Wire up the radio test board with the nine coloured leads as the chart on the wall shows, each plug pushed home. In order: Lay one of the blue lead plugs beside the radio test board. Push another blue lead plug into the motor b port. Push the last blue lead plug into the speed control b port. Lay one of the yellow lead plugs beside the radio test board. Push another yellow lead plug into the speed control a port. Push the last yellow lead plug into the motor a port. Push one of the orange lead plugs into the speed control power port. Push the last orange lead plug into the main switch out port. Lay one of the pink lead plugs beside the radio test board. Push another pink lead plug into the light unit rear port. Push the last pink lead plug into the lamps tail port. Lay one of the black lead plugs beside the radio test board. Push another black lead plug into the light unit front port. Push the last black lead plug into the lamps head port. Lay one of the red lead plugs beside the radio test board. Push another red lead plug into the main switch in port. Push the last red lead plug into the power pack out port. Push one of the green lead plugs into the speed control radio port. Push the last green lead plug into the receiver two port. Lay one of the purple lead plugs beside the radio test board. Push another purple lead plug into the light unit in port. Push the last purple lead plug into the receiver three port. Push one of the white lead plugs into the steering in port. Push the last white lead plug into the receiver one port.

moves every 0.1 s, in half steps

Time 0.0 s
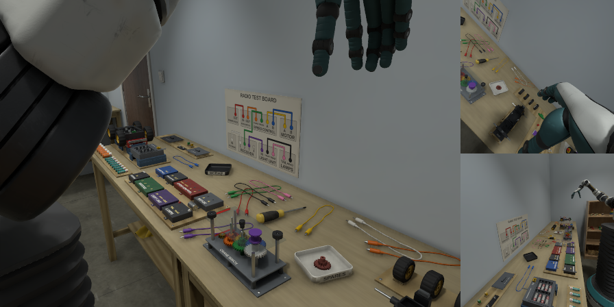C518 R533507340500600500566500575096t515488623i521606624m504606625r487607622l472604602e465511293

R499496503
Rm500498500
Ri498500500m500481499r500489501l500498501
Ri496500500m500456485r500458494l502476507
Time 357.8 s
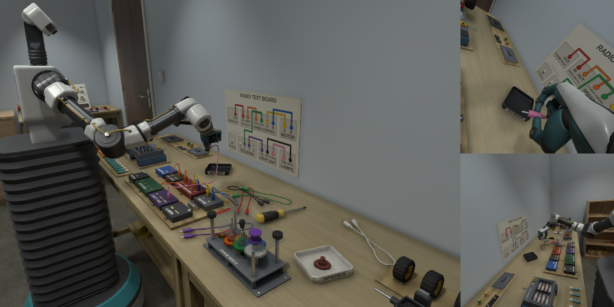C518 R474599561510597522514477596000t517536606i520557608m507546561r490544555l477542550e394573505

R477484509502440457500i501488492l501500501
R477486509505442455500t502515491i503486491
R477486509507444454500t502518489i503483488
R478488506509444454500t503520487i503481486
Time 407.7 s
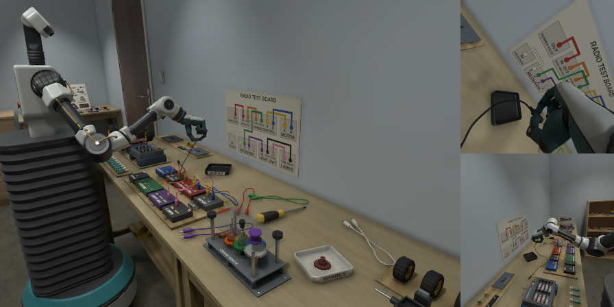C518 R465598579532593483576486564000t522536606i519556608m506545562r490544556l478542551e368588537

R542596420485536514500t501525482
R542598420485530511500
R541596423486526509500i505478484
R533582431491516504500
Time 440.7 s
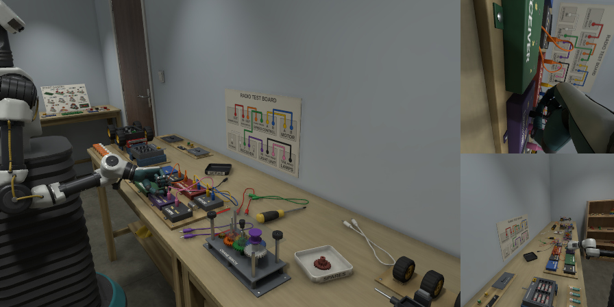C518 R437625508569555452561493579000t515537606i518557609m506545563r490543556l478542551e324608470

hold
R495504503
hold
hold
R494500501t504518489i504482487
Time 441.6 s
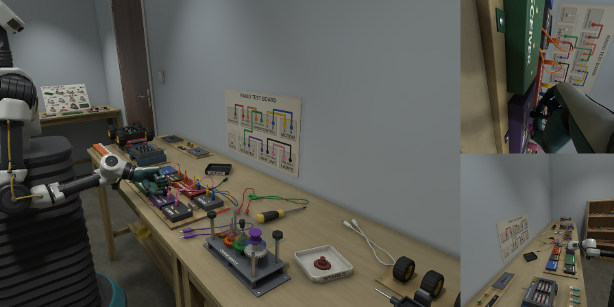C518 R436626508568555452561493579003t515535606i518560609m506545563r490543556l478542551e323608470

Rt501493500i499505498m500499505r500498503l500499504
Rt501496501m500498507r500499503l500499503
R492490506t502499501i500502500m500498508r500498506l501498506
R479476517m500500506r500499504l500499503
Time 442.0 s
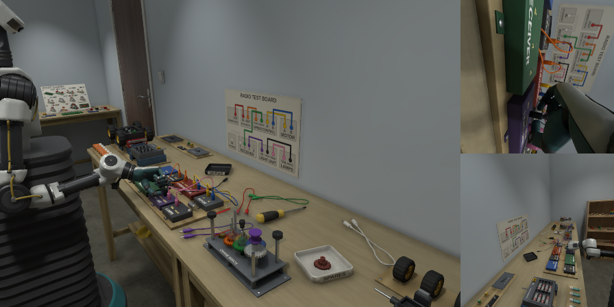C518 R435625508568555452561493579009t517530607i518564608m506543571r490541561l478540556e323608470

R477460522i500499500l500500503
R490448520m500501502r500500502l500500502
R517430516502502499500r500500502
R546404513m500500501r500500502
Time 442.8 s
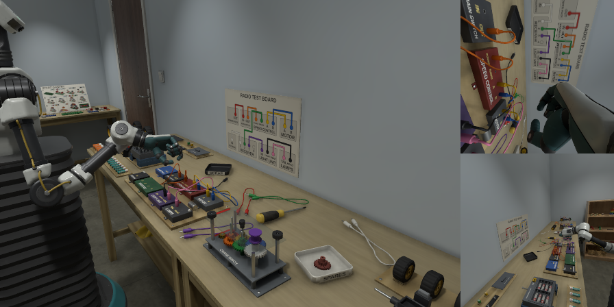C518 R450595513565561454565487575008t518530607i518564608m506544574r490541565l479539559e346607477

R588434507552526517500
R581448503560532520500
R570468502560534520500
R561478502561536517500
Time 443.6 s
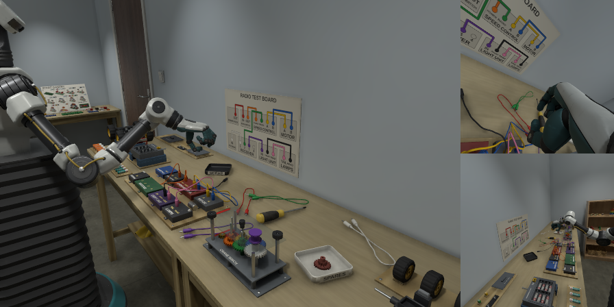C518 R476586516530595500595470511008t518530607i518564608m506544574r490540566l479539559e378591480

R546496498559542516500
R544496499556544515500
R544496499554544516500
R540496501552542515500
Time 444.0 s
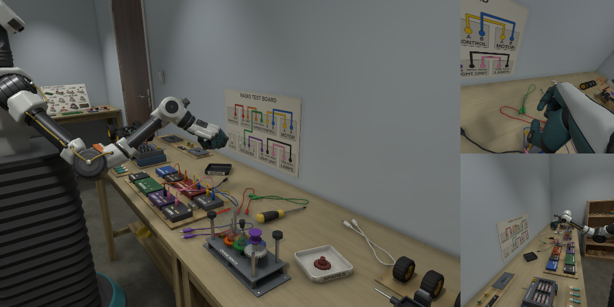C518 R485587516523593529595485473008t518530607i518564608m506544574r490540566l479539559e384586482

R533496500544536512500
R526498499536530510500
R518498500525522506500
hold
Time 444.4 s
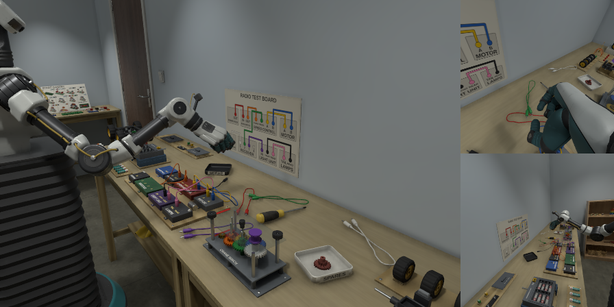C518 R491587517524586545589499454008t518530607i518564608m506544574r490540566l479539559e388583485

R498494501503502501500
R496494500500500500500
hold
hold
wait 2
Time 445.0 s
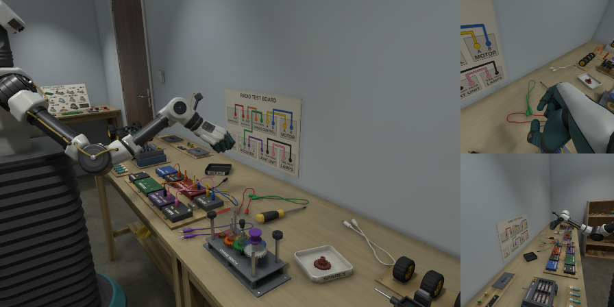C518 R491586517524586546589500454008t518530607i518564608m506544574r490540566l479539559e388583485

hold
R496496500
hold
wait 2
B501503500
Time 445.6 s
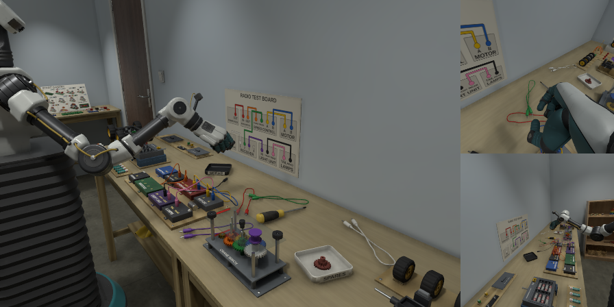C518 R491586517524586546589500454008t518530607i518564608m506544574r490540566l479539559e388583485

B506513500
B514528499
B520540499
B524548500
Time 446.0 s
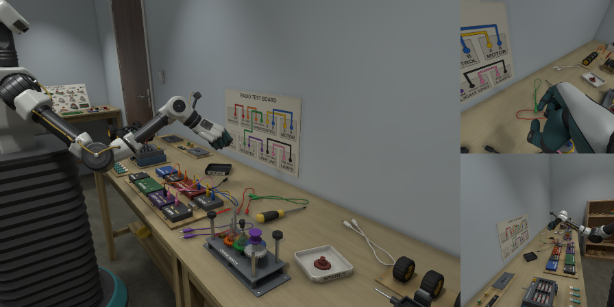C518 R488586530524586546589500453008t518530607i518564608m506544574r490540566l479539559e386583496

B524550500
B523546499
B518536499
B511522500
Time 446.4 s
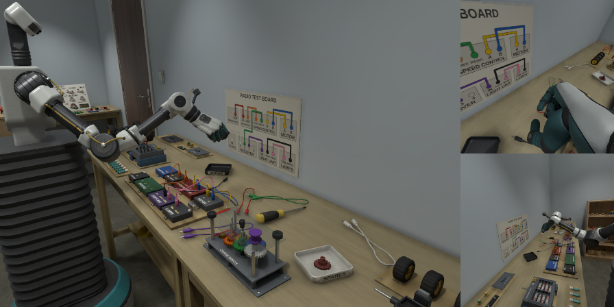C518 R486586550524586545588499453008t518530607i518564608m506544574r490540566l479539559e383583516

hold
hold
hold
hold
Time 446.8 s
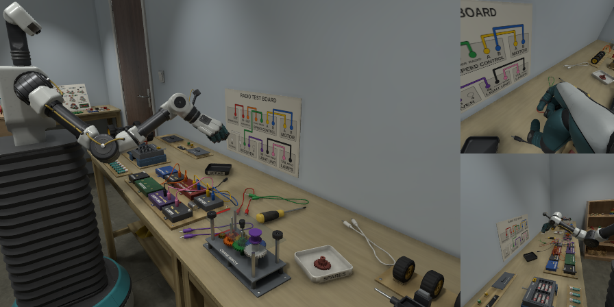C518 R486587549524586546588500453008t518530607i518564608m506544574r490540566l479539559e382583518

hold
hold
hold
hold
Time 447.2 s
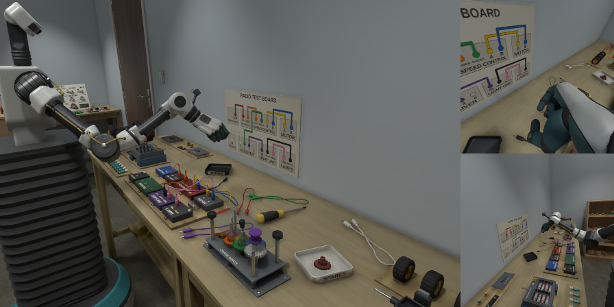C518 R485586551524586545588500453008t518530607i518564608m506544574r490540566l479539559e382583519

hold
hold
hold
R497522504
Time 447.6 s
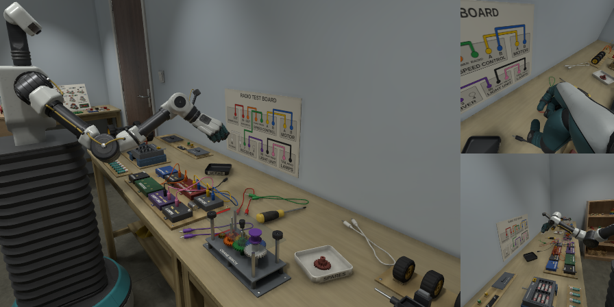C518 R486586550524586545588500453008t518530607i518564608m506544574r490540566l479539559e382583519

R497550504
R495580503
R496594502502502499500
R495600504
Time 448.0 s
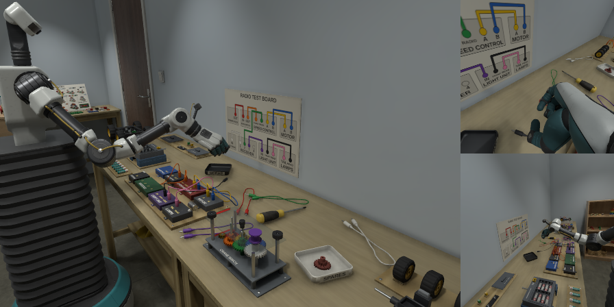C518 R485603551525585546588500453008t518530607i518564608m506544574r490540566l479539559e378588519

R495600504500500500500
R495588504
R496574502
R496558502
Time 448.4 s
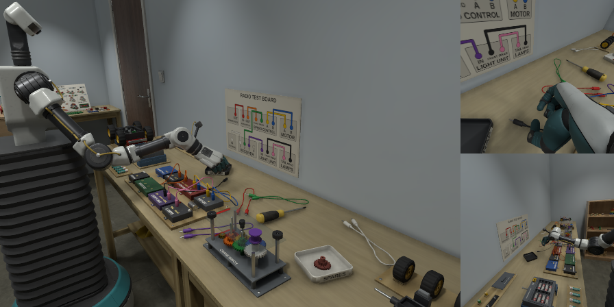C518 R485621552524586546588500453008t518530607i518564608m506544574r490540566l479539559e374592521

R496546502
R496524502
R496506502
hold
hold
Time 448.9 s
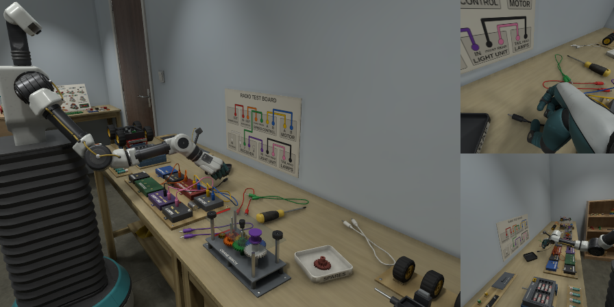C518 R485626552524586546588500453008t518530607i518564608m506544574r490540566l479539559e372593522

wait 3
R498494501
hold
hold
R498496501
hold
hold
R506514517
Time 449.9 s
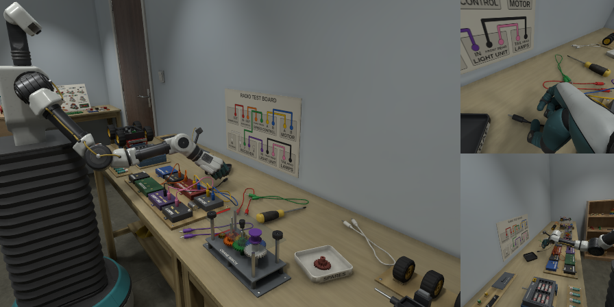C518 R485626552524586546588500453008t518530607i518564608m506544574r490540566l479539559e373593523

R516532534
R522542541
R519536535497502499500
R510528522
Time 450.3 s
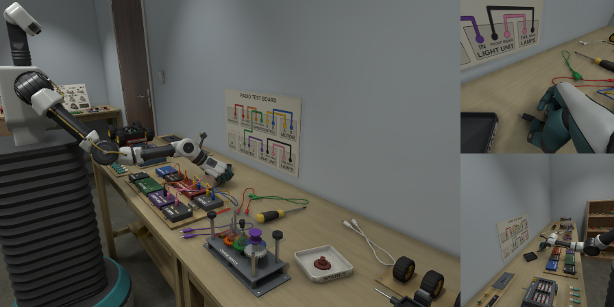C518 R489633558524586546588500453008t518530607i518564608m506544574r490540566l479539559e376591532

R501522511
R497512504
R500502504
hold
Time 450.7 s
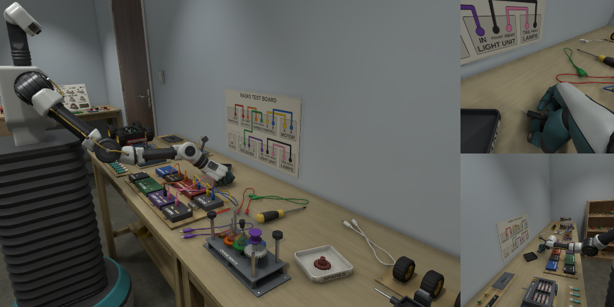C518 R490637560525586545588500452008t518530607i518564608m506544574r490540566l479539559e377590536

R499496503
hold
hold
hold
R497500499t500505500i501495500
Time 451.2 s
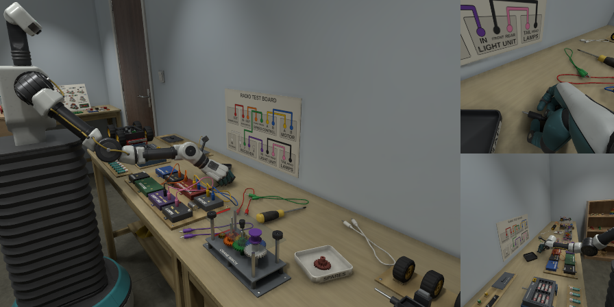C518 R490637561525586545588500452008t518530607i518564608m506544574r490540566l479539559e377590536

R497502499
R498502501i501495500
Ri500495500
Rt500502498i501496498
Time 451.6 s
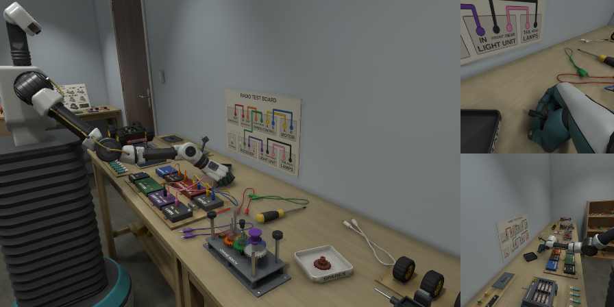C518 R490638560525586545588499452002t518534607i519559608m506544574r490540566l479539559e377590536

Rt501512493i502486492m500500498r500500497l500500498
Rt503522486i505479485m500500497
Rt503524485i503478484m500500497r500500497l501500497
Rt503524484m500500497r500500497
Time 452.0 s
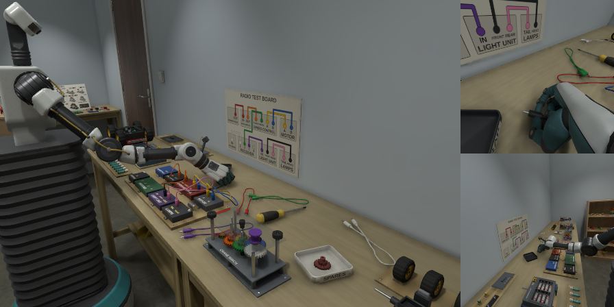C518 R491638561525586545588499452000t517536606i520556607m506544571r490540563l479539557e377590536

Rt504524484i504478484m500500497r500500497l501501498
R496496500m500500497r500500497l500500498
R496492500m500500497r500500497l500500498
R496486500
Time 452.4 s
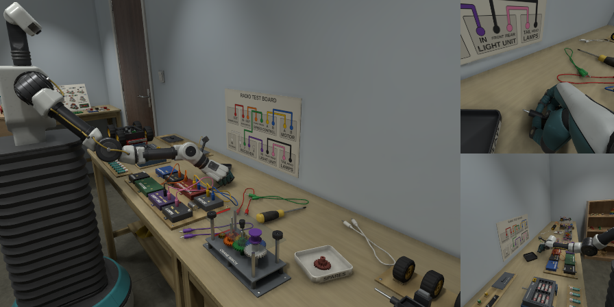C518 R490638560525586545588500452000t517536606i519556607m507544567r490540560l479540554e377590536

R496476502t503520487i504481486m500500497r500501497l500501498
R496466502t502516491i503484490m500500497l500501498
R498460501t502512494i502488493m500500497r500501497l500501498
R497470499t502511494i502489494m500501498r500501498l500501498
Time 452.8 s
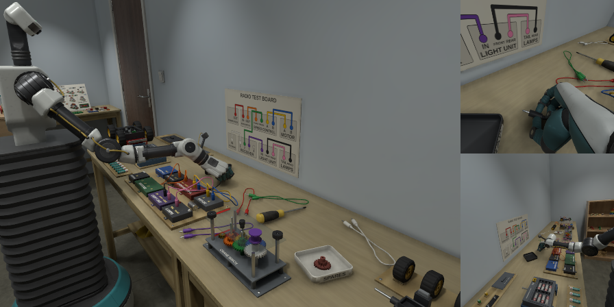C518 R490633561525586545588499452000t517536606i520556608m507544564r490541557l478541552e377590535

hold
Ri500489493m500501499r499502500
hold
R498494501
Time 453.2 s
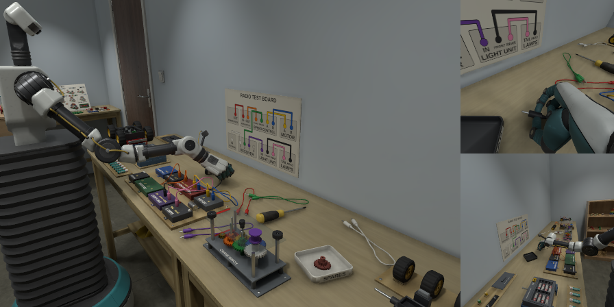C518 R490631560525586545588500452000t517536606i521556608m507545562r490542556l478542550e377590534

R498478501
R498450501
R496420500497496499500
R496396500492490497500
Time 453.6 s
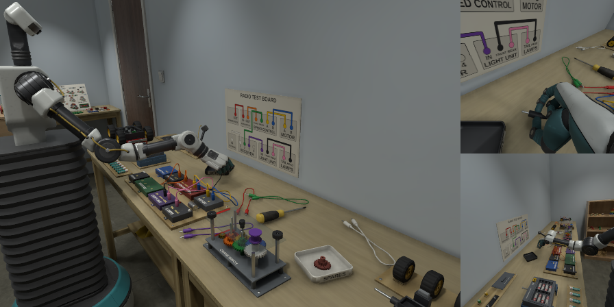C518 R490623561525586544588499453000t517536606i520556608m507545562r490543556l478542550e377590533

R494394501480480496500t503513493i501488493
R493408503467466491500t503512493
R491436504457458489500i502489494
R490454503452454488500
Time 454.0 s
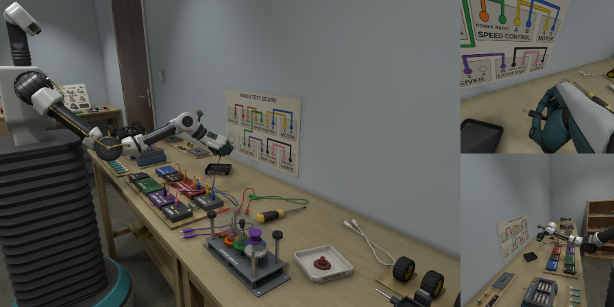C518 R489606560522593531595487473000t518535606i519556608m507545562r490543556l478542550e380587531

R488462503452454488500
R488468503451454486500
R488474503449456487500
R487478504449456487500
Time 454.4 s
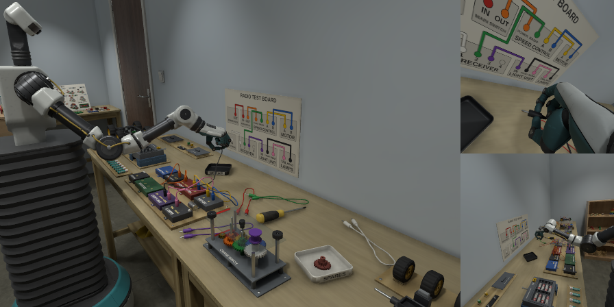C518 R488601560525597505596475511000t518535606i521556608m507545562r490543556l478542550e380587532

R487480504449458487500
R487482504450458484500
R487484504450458484500
R486482502448458485500
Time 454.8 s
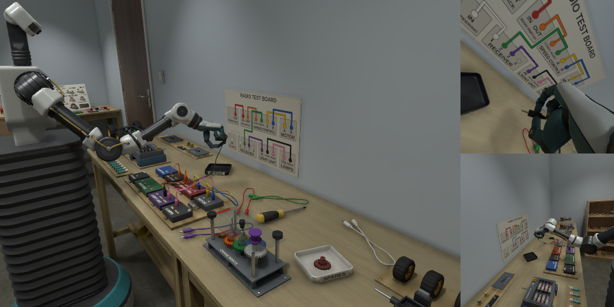C518 R486597560537591481585475546000t518535606i521556608m507545562r490543556l478542550e378589533

R485484501449462487500
R486486502454466487500
R487488502461470488500
R489488501465474488500
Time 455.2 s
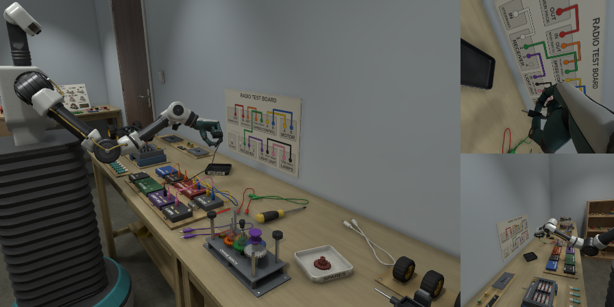C518 R484595559552578464569488572000t518535606i521556608m507545562r490543556l478542550e376591534

R491490500474482492500
hold
hold
hold
hold
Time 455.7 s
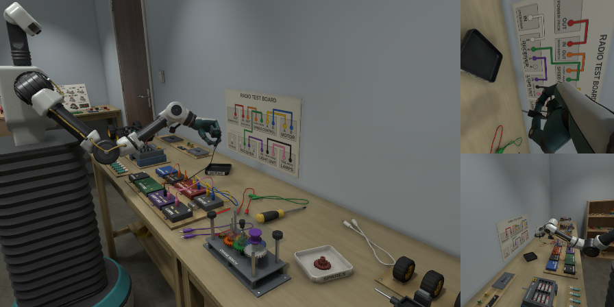C518 R484594559557572460562494578000t518535606i521556608m507545562r490543556l478542550e375592534

hold
B498497500
B495491500
B491485500
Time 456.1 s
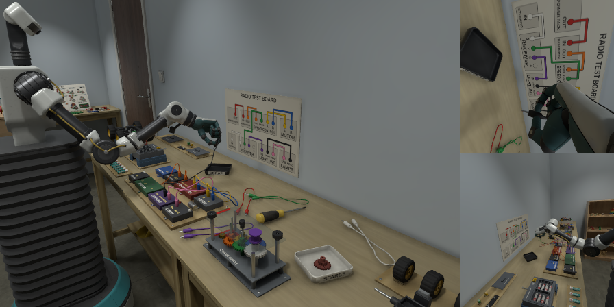C518 R484593557557572460562494578000t518535606i521556608m507545562r490543556l478542550e375592532

B488479500
Rt503512494i500488493 B485473501
B482469501
B479465501
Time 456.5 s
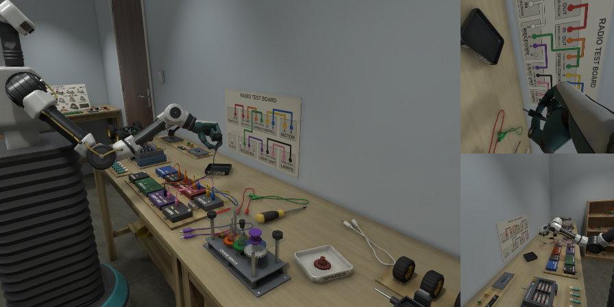C518 R485594543557572460562494578000t519535606i518556608m507545562r490543556l478542550e376591519

B478463500
B478461500
B477460501
B477461501
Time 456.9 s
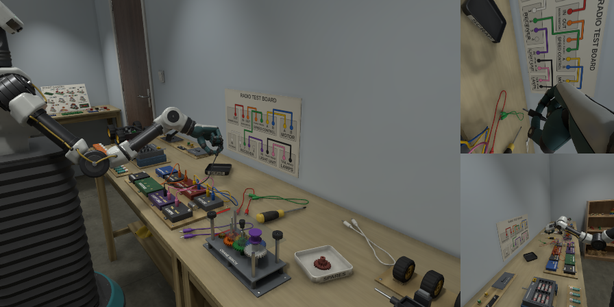C518 R487594524557572460562494578000t519535606i519556608m507545562r490543556l478542550e378591501

B478461501
B480464500
B482468500
B484473501
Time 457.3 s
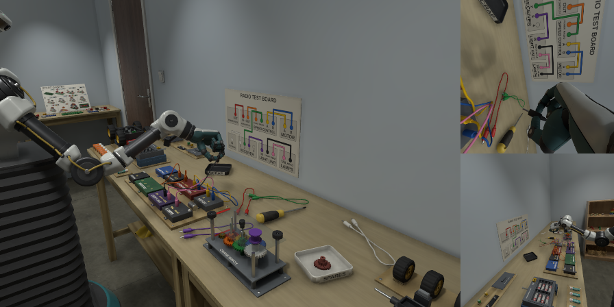C518 R488594507557572460562494578000t519535606i519556608m507545562r490543556l478542550e380592484

B487478501
Rt500511494i502489493 B490484500
B494489500
hold
